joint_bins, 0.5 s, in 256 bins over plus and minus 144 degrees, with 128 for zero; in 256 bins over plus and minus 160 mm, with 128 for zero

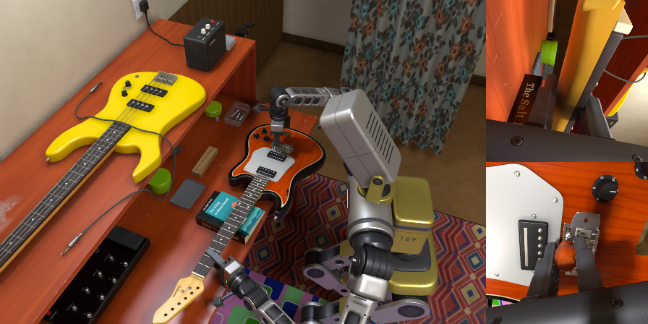R joints 41 78 -25 114 -89 107 -149, 358 -379 98, 1 6 -100, 1 -100 -6, 17. L joints 17 51 -34 114 -136 6 94, 518 145 85, 78 -63 -1, -3 -5 100, 22. Torso joints 221. Base. Camera 263 916 1368, 12 -67 -73, -99 -15 -3

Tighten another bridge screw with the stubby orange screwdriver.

127 129 128 128 128 126 159 23 128 128 128 128 128 128 128 0 128 128 128 128
